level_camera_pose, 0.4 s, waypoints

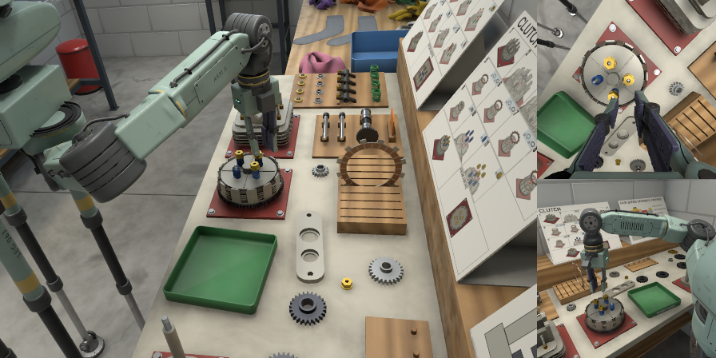R -63 545 831, 1 100 -1, 83 0 55, 25. Base. Camera 691, -6 61 79, 100 9 0
R484636458501600499583500555025 B500500500

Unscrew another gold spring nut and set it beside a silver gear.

R481643465500600500594500535025
